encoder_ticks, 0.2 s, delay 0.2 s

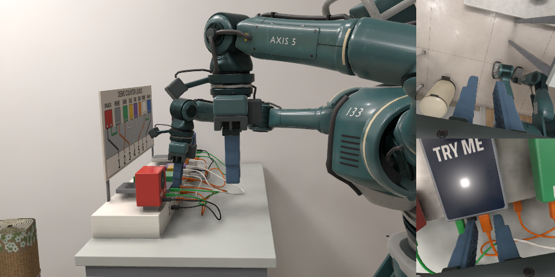R joints 88 39 -79 87 82 -94 47, 546 -206 94, 13 0 -99, -1 -100 0, 22. L joints -23 117 46 110 120 -99 39, 364 330 242, 0 0 -100, 0 -100 0, 22. Torso joints 364. Base. Camera 336 993 392, 10 -99 -14, -100 -9 -3
3046,2494,1147,3036,2983,977,2583,22,1785,3375,2571,3305,3416,924,2487,22,364,0,0,2048

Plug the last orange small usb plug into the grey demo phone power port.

3088,2491,1172,3039,3008,920,2622,22,1785,3374,2571,3305,3416,924,2487,22,364,0,0,2048
